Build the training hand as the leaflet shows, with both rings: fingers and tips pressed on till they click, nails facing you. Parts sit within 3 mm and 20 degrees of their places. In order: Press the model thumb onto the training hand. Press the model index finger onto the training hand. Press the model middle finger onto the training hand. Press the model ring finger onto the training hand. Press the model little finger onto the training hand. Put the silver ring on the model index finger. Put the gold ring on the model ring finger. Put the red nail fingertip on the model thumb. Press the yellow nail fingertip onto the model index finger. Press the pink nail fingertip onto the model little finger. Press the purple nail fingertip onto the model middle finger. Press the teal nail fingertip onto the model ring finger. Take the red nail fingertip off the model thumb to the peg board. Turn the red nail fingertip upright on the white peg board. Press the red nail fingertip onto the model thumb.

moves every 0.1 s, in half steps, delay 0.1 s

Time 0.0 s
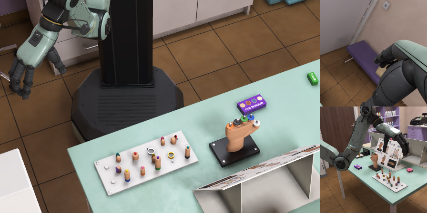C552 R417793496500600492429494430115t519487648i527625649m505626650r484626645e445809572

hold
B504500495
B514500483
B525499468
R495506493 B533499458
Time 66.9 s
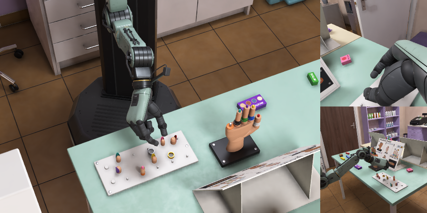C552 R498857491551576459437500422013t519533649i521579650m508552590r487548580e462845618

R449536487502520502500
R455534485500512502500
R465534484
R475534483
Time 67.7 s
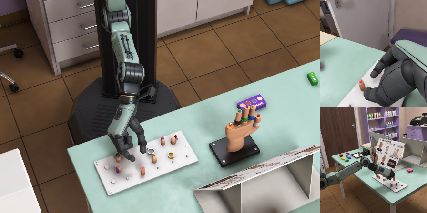C552 R482870485543576452426500433013t519533649i521579650m508552590r487548580e461845618

R500500500
R502506492
R505518482
R505526476
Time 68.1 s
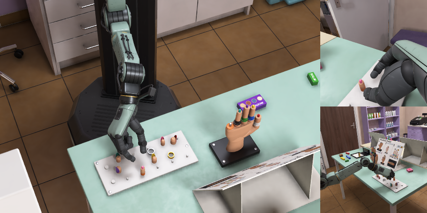C552 R483871484543576452426500433013t519533649i521579650m508552590r487548580e461845616

R505528474
R507526476
R511524481
R511522487
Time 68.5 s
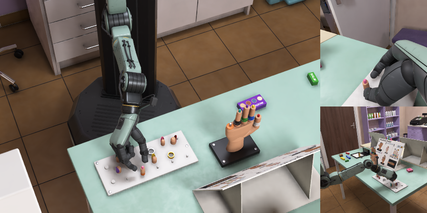C552 R484876479543576452426500433013t519533649i521579650m508552590r487548580e462844613

R509516490
R506510494
hold
hold
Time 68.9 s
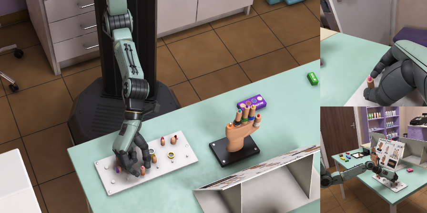C552 R486880476543576452426500433013t519533649i521579650m508552590r487548580e463844610

R500500500
hold
Rt500503500i500497500
Rt500505500i500496500
Ri500495500
Rt500504500i501495500
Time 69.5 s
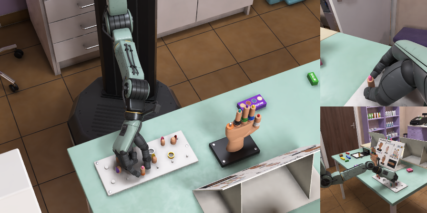C552 R486881476543576452426500433008t520537649i521576650m508552590r487548580e463844610

Rt500504500i501495500
Rt500504500i501495500
Rt500504500i500495500
Rt500502499i500498499
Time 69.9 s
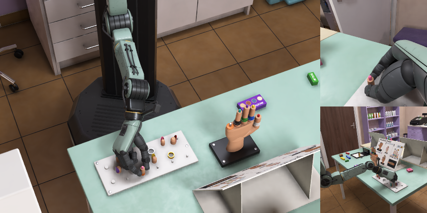C552 R486881476543576452426500433003t520540649i522572650m508553590r487548580e463844610

Rt501507498i501493498m500500497r500500498
Rt501511496i502489496m500499496r500500496
R500498500t501512496i502488496
R500494500t501513496i502488496m500500496r500500496
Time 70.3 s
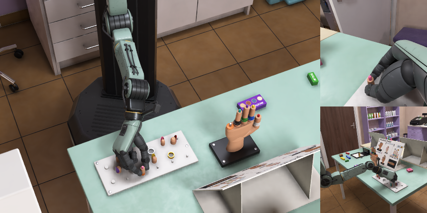C552 R486881476543576452426500433001t520541648i522570650m508552587r487548577e463844610

R500488500m500500496r500500497
R500484500m500500496r500500497
R500478500m500500496r500501497
R500470500
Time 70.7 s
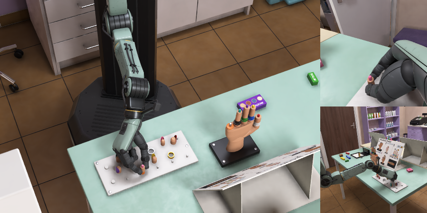C552 R486878476543576452426500433000t519542648i522570650m508552582r487548573e463844610

R500468500m500500496r500501497
R500472500
R500480500t502512497m500501497r500501497
hold
